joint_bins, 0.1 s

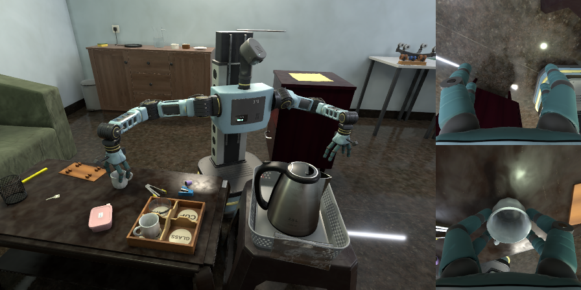R joints 102 123 -98 89 -97 93 -70, 185 -673 480, -1 0 -100, -81 -59 0, 51, tips 19 -32 131, 19 35 131, -19 34 131, -19 -32 131. L joints -28 71 32 116 76 -99 106, 353 445 464, 0 0 -100, 0 -100 0, 112, tips 19 66 131, 19 -66 131, -19 -66 131, -19 66 131. Torso joints 232. Base. Camera 1157 -583 1117, -82 33 -47, 36 93 2

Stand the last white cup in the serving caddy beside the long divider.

126 126 136 131 129 135 132 83 128 128 128 128 128 128 128 128 128 128 128 128 128 128 128 128 128 128 128 255 128 128 128 128 128 128 128 128 128 128 128 128 128 128 128 128
